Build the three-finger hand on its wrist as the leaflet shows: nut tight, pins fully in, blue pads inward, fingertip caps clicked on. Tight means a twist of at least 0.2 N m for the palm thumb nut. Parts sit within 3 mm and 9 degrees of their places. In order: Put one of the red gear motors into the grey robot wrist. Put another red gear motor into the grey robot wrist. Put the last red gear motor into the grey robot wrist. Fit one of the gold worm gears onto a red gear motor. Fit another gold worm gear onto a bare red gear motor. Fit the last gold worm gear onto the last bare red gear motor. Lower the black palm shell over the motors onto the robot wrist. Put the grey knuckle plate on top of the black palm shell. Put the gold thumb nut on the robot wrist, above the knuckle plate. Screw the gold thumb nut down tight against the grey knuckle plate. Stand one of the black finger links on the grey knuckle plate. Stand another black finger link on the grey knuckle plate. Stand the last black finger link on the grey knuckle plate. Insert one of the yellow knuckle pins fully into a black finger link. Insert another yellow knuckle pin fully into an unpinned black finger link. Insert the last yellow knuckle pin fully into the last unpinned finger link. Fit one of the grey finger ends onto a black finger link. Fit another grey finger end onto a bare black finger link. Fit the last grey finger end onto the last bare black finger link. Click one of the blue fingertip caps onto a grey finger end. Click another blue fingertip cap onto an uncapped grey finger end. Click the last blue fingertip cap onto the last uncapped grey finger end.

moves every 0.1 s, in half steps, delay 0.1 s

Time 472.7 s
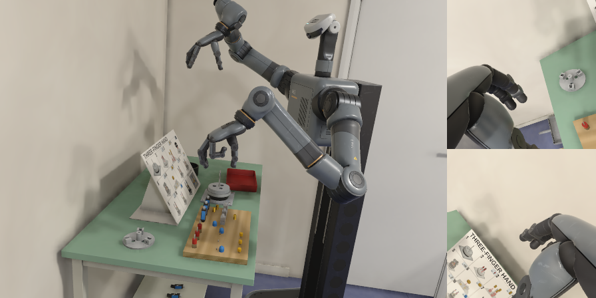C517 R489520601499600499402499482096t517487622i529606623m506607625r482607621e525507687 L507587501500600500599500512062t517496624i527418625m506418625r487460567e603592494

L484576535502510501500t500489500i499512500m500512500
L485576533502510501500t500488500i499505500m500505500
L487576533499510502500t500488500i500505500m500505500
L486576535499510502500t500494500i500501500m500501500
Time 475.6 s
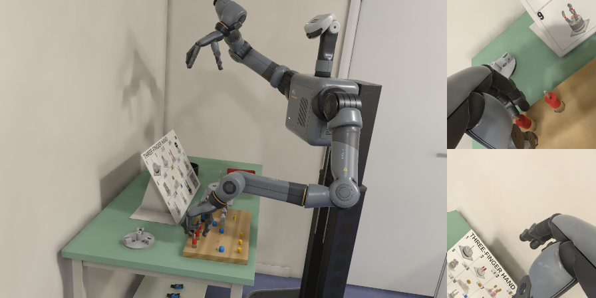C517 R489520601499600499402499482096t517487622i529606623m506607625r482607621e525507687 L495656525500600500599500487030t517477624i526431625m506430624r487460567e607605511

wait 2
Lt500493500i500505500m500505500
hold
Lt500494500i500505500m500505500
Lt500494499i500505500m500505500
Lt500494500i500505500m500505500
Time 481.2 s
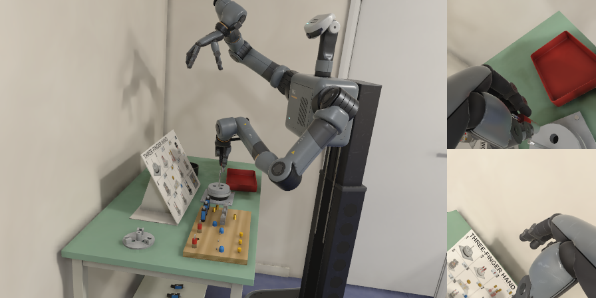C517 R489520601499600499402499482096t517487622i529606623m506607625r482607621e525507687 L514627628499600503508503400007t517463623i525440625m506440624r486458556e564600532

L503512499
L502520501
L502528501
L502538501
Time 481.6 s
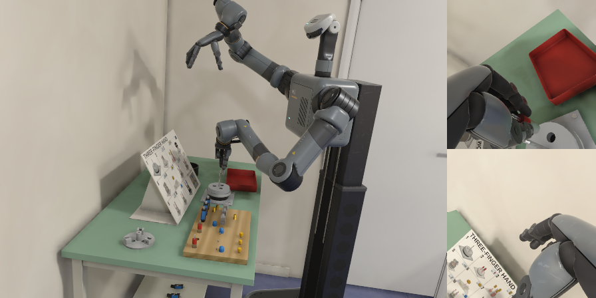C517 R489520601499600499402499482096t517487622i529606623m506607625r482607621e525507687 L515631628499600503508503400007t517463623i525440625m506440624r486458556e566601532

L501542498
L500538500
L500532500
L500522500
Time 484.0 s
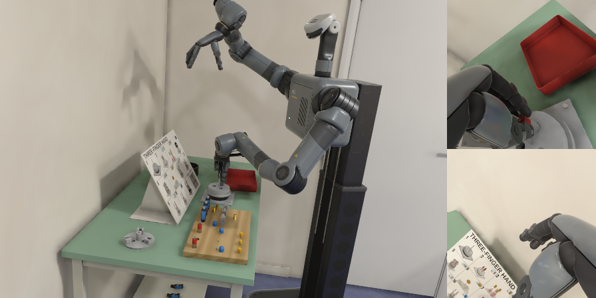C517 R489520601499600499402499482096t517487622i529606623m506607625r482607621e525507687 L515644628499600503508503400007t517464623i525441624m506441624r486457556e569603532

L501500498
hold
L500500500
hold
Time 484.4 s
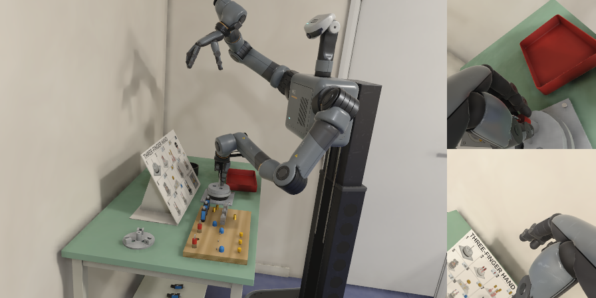C517 R489520601499600499402499482096t517487622i529606623m506607625r482607621e525507687 L515644627499600503508503400007t517464624i525441624m506441624r486457556e569603532

hold
L500506500
L500512500
L500514500
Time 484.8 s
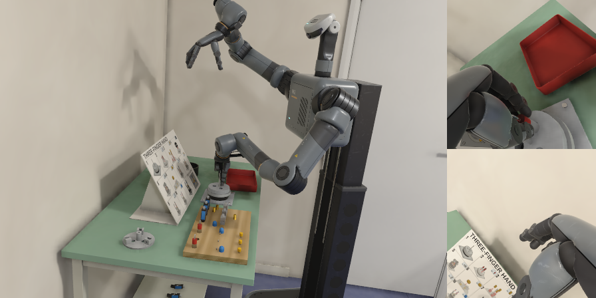C517 R489520601499600499402499482096t517487622i529606623m506607625r482607621e525507687 L515645628499600503508503400007t517464624i525441624m506441624r486457556e569603532

L500514500
hold
L500502500502500501500
hold
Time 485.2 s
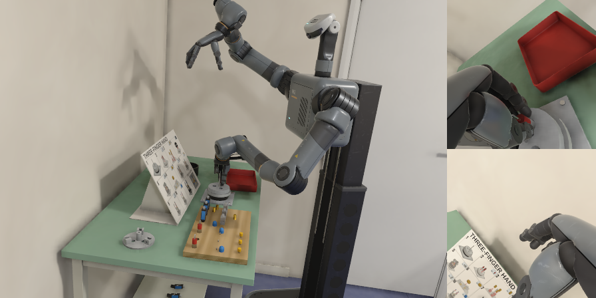C517 R489520601499600499402499482096t517487622i529606623m506607625r482607621e525507687 L515647628499600503508503400007t517464624i525441624m506441624r486457556e570603532

hold
Lt501489497i500506498m500505498
L500500500t500496499i500502499m500502499
Lt500501500i500499500m500499500
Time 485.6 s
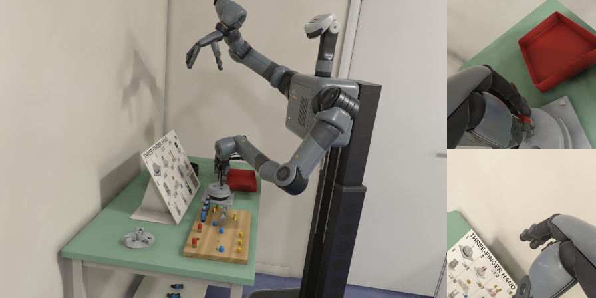C517 R489520601499600499402499482096t517487622i529606623m506607625r482607621e525507687 L515647628499600504508504400008t517465624i525441624m506441624r486457556e570603532

L500498500t500501500i500499500m500499500
L500490500t500502500i500498500m500498500
L500478500t500502500i500498500m500498500
L500462500t500506500i501494500m500494500r500501502
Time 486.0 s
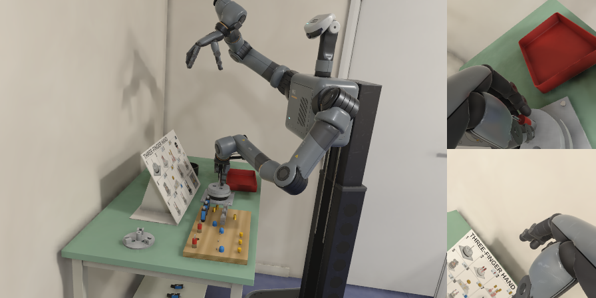C517 R489520601499600499402499482096t517487622i529606623m506607625r482607621e525507687 L515645628499600504508504400012t517467624i525438624m506438624r486457556e570603532

L501454498t500506500r500501505
L501460498m500497500r500501505
L500472500i500499500m500499500r500501505
L500484500r500501505
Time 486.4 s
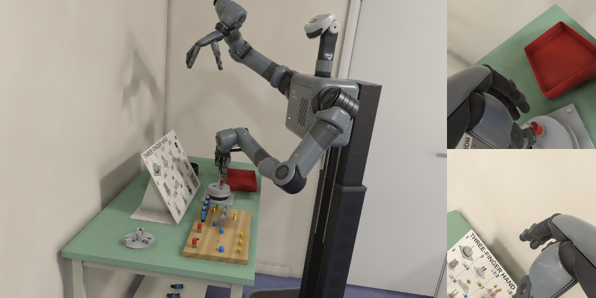C517 R489520601499600499402499482096t517487622i529606623m506607625r482607621e525507687 L515637627499600504508504400023t517473624i525433625m506434624r487458562e568602531

Lr500501504
Lr500501503
hold
hold
L500494500t500503500i500497500m500497500
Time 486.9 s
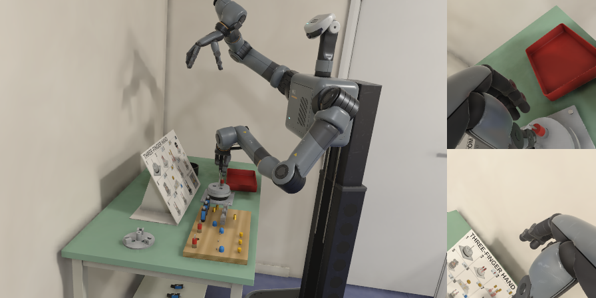C517 R489520601499600499402499482096t517487622i529606623m506607625r482607621e525507687 L515636627499600504508504400023t517473624i525433625m506433624r487460566e568602531

L500486500e500502506
L500474500
L501466498
L498462488500494500500
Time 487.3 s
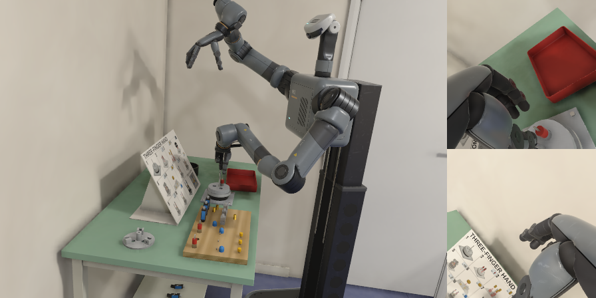C517 R489520601499600499402499482096t517487622i529606623m506607625r482607621e525507687 L515631627499600504508504400029t516476624i526431625m506431625r487460566e567601531

L494466472498488499500
L490480449498480499500
L486494428500472500500
L483508409501464498500
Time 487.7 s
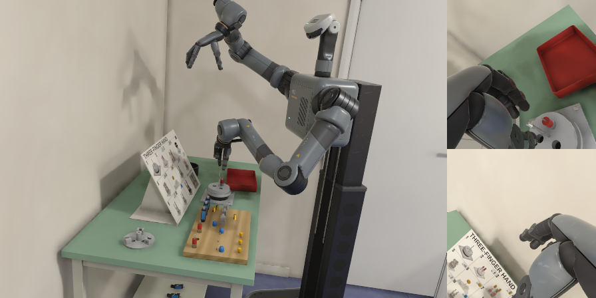C517 R489520601500600499402499482096t517487622i529606623m506607625r482607621e525507687 L513627617498600503523504403029t516476624i526431625m506430625r487460566e571602525

L480516399499458497500
L480520395498456499500
L480522395498456499500
L479522397498456499500e566506468
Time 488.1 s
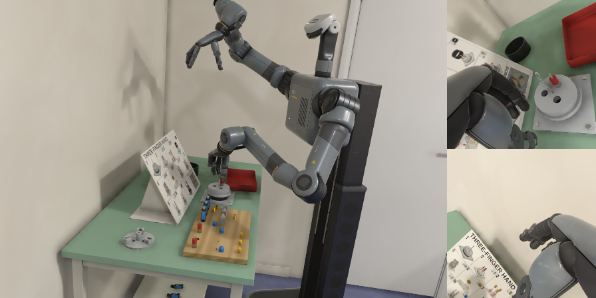C517 R489520601500600499402499482096t517487622i529606623m506607625r482607621e525507687 L509631595499600503552503415029t516476624i526431625m506430625r487460566e585603514

L480520395498458499500e564504476
L480520395496458499500
L480522395496456499500
L480522395498456499500
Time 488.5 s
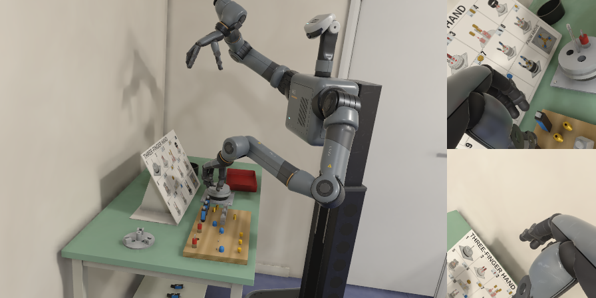C517 R489520601499600499402499482096t517487622i529606623m506607625r482607621e525507687 L504635572499600501577502436029t516476624i526431625m506430625r487460566e598604509

L480520395498456499500
L480520395498456499500
L478520394498458499500
L478520394498458499500
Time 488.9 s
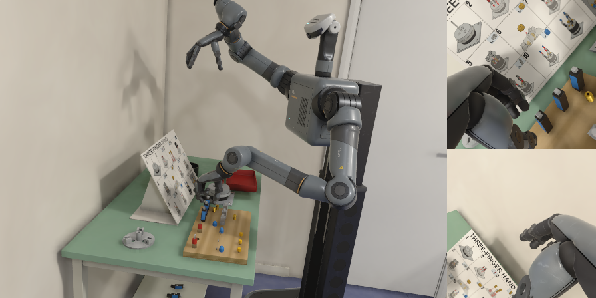C517 R489520601499600499402499482096t517487622i529606623m506607625r482607621e525507687 L500639549499600501593501464029t516476624i526431625m506430625r487460566e606603508

L480520395498456499500
L480522395498456499500
L480520399498458499500
L483516409498462499500
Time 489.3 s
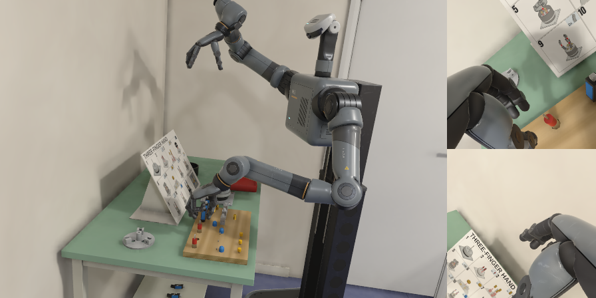C517 R489520601499600499402499482096t517487622i529606623m506607625r482607621e525507687 L496644526500600500600500495029t516476624i526431625m506430625r487460566e608604508

L484514422497468501500
L487510445497478501500
L494506467500486500500
L498502484500492500500
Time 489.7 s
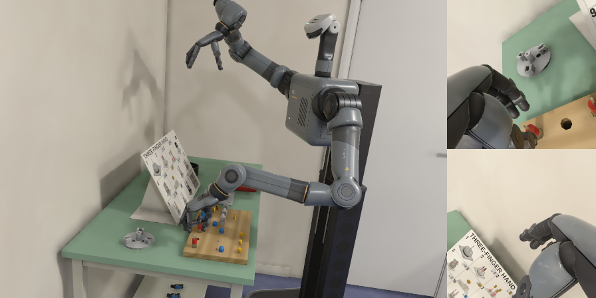C517 R489520601499600499402499482096t517487622i529606623m506607625r482607621e525507687 L494646513500600500599500513029t516476624i526431625m506430625r487460566e607604509

hold
L500500500
hold
hold
L500510500
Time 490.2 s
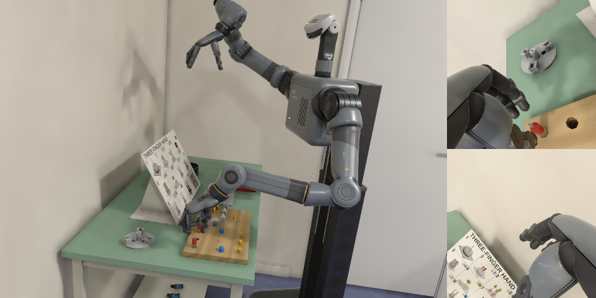C517 R489520601499600499402499482096t517487622i529606623m506607625r482607621e525507687 L493646512500600500599500514029t516476624i526431625m506430625r487460566e607604509

L499520502
L501532503
L500540500
L500536500
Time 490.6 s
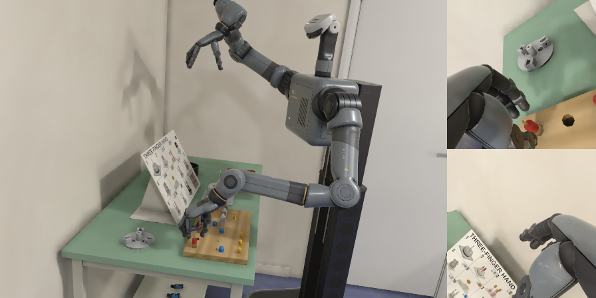C517 R489520601499600499402499482096t517487622i529606623m506607625r482607621e525507687 L493652512500600500599500514029t516476624i526431625m506430625r487460566e607605511

L500522500
L500510500
hold
hold
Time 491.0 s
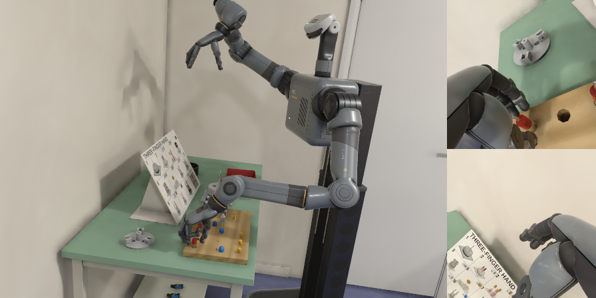C517 R489520601499600499402499482096t517487622i529606623m506607625r482607621e525507687 L493656512500600500599500514029t516476624i526431625m506430625r487460566e607606512

hold
Lt500493500i500505500m500505500
hold
Lt500494500i500505500m500505500
Lt500495500i500505500m500505500
Lt500495500i500505500m500505500
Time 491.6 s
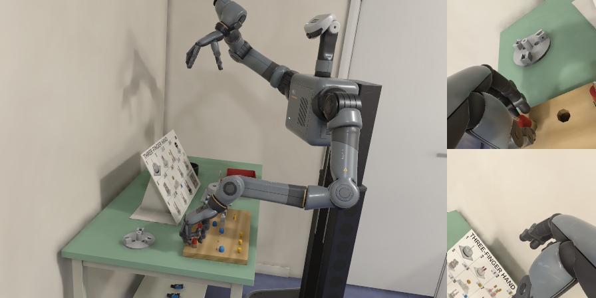C517 R489520601499600499402499482096t517487622i529606623m506607625r482607621e525507687 L493655512500600500599500514017t517469624i525436625m506436625r487460566e607606512

Lt500495500i500505500m500505500
Lt500495500i500505500m500505500
Lt500498500i500501500m500501500
Lt501492497i500503498m500502498r500500499
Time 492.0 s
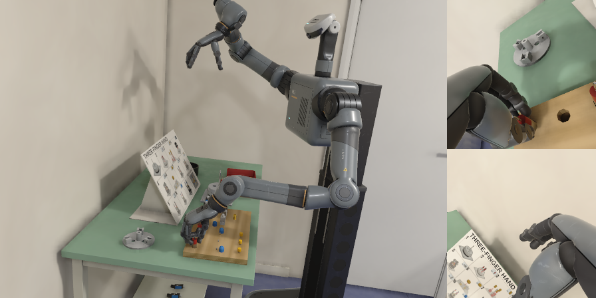C517 R489520601499600499402499482096t517487622i529606623m506607625r482607621e525507687 L493655512500600500599500514009t516466625i525440625m506440625r487460566e607606512

Lt502486495i500505498m500505497r500500497
Lt502483493i499507497m500507496
Lt502485495i499508498r500500497
Li499509497m500508497r500500497
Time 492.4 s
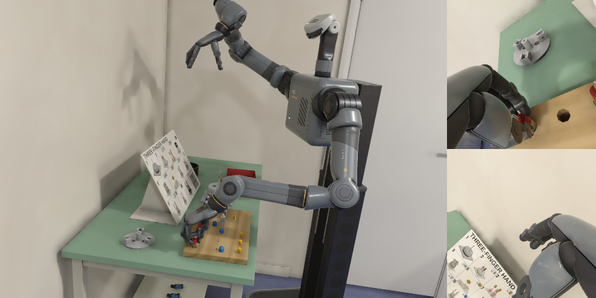C517 R489520601499600499402499482096t517487622i529606623m506607625r482607621e525507687 L493656512500600500599500514007t517463623i525440624m506440624r487460564e607606512

Lr500500497
Lr500500497
hold
Lm500507497r500499497
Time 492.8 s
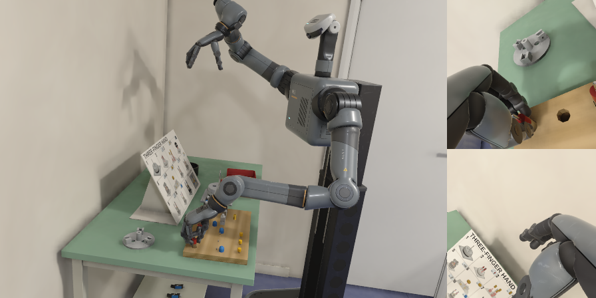C517 R489520601499600499402499482096t517487622i529606623m506607625r482607621e525507687 L493656512500600500599500514007t517464623i525440624m506441624r487460560e607606512

L500496500
L502490501
L502480501500502500500t501485495r500499499
L501468503
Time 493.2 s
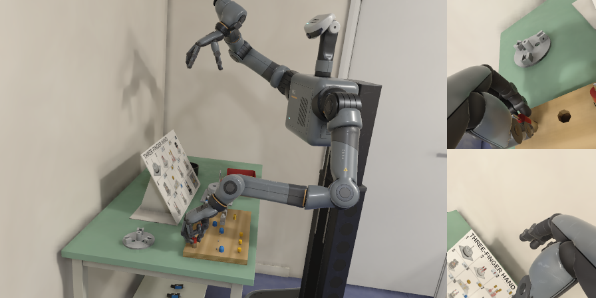C517 R489520601499600499402499482096t517487622i529606623m506607625r482607621e525507687 L494654513500600500599500514007t517464623i525440624m506441624r487459557e607605511

L500450506500506500500
L501434513500512500500
L503424525500518500500
L506420539502526501500
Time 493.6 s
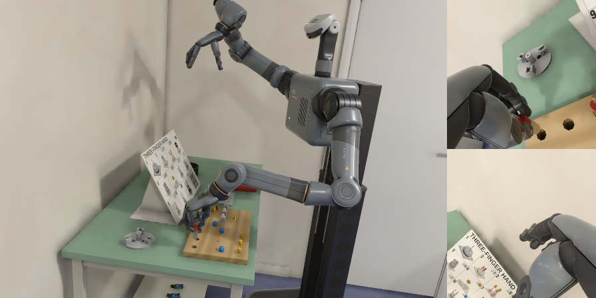C517 R489520601500600499402499482096t517487622i529606623m506607625r482607621e525507687 L494640516500600500600500506007t516464623i525441624m506441624r487458557e607603507

L508426555502534501500
L509436568500538500500
L512454582500538500500
L513472596502538501500
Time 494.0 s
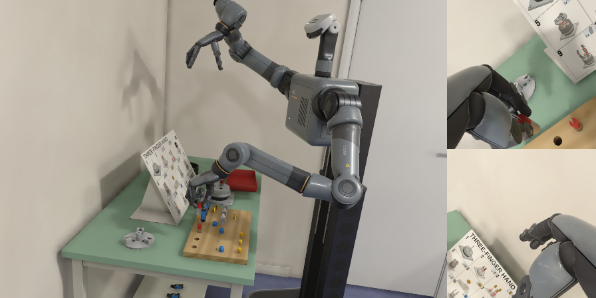C517 R489520601499600499402499482096t517487622i529606623m506607625r482607621e525507687 L496627530499600500598501479007t516464623i525441624m506441624r487458557e604600503

L512482604502538501500
L513486607502538501500
L513488607502538501500
L513490607500538500500
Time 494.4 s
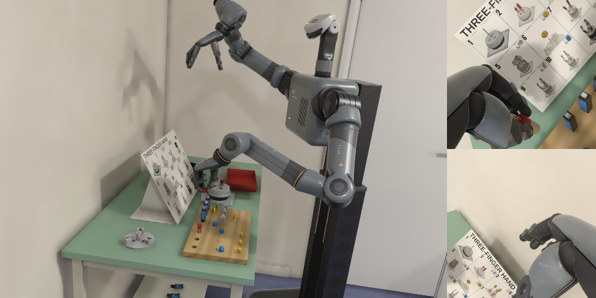C517 R489520601499600499402499482096t517487622i529606623m506607625r482607621e525507687 L498624552498600501588502453007t516464623i525441624m506441624r487458557e598600504

L514490609502538501500
L514490609502538501500
L515490607502538501500
L513490607502538501500
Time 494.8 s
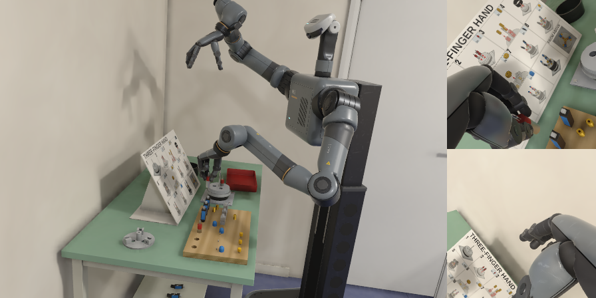C517 R489520601499600499402499482096t517487622i529606623m506607625r482607621e525507687 L501622576498600501571502430007t516464623i525441624m506441624r487458557e588601508

L513490607503538499500
L513490607503538499500e441500545
L513490607502538501500
L513492607502538501500
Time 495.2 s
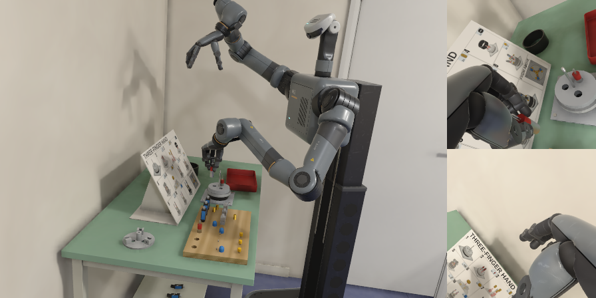C517 R489520601499600499402499482096t517487622i529606623m506607625r482607621e525507687 L504620599499600502548502413007t516464623i525441624m506441624r487458557e575600517

L512494604502538501500
L511498595502534501500
L510508577502528501500
L507520557502520501500
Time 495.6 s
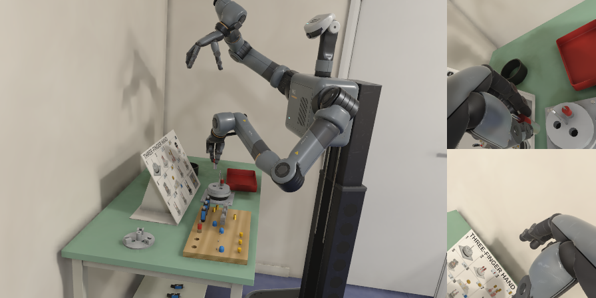C517 R489520601499600499402499482096t517487622i529606623m506607625r482607621e525507687 L506620620500600503525503403007t516464623i525441624m506441624r487458557e564598528

L506534535501512498500
L503546514
L501554503
L500558500502500501500
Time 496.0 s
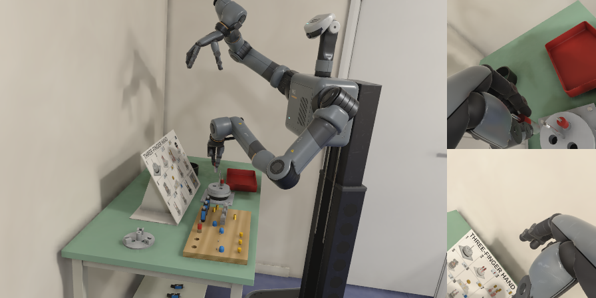C517 R489520601499600499402499482096t517487622i529606623m506607625r482607621e525507687 L506629624501600503520503402007t516464623i525441624m506441624r487458557e563599531

L500554500
L500546500
L501536498
L500524500t503486495r500499499
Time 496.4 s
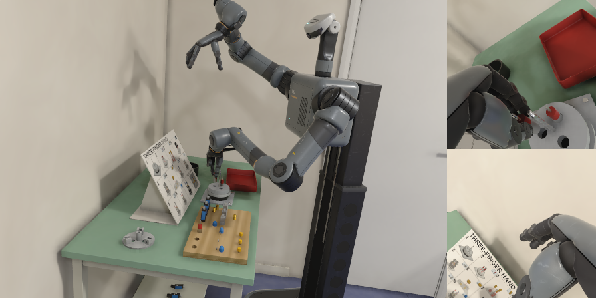C517 R489520601499600499402499482096t517487622i529606623m506607625r482607621e525507687 L506640624501600503519503402007t516464623i525441624m506441624r487458557e566601531

L500512500
L500504500
hold
hold
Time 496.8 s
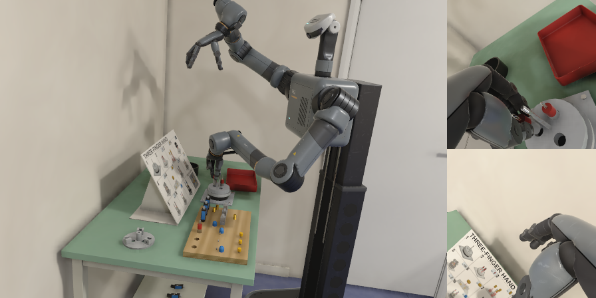C517 R489520601499600499402499482096t517487622i529606623m506607625r482607621e525507687 L506642624500600503519503402007t517464623i525440624m506441624r486457556e566601532

hold
L500502500
L503504499501500503500
L503504499
L503504499
hold
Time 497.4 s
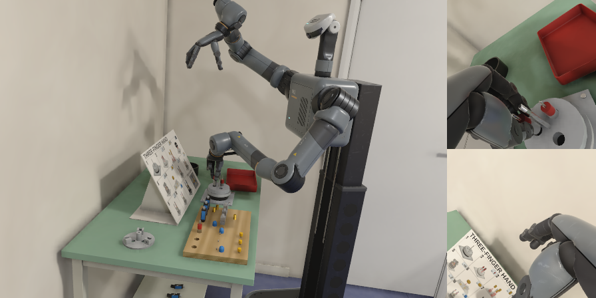C517 R489520601499600499402499482096t517487622i529606623m506607625r482607621e525507687 L506642624499600504519504402007t517464623i525440624m506441624r486457556e567601531

L500502500
hold
hold
hold
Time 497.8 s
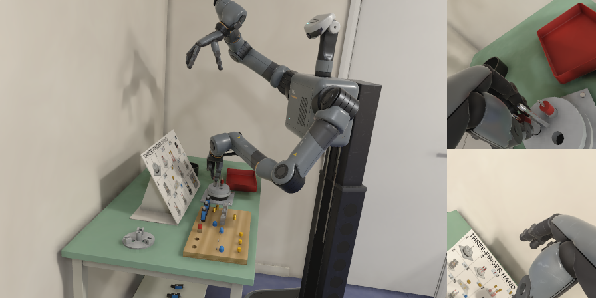C517 R489520601499600499402499482096t517487622i529606623m506607625r482607621e525507687 L507643624499600504519504402007t517464623i525440624m506441624r486457556e567601531

hold
L500500500
L500504500
L499506502t501486495
L499506502
L500504500
hold
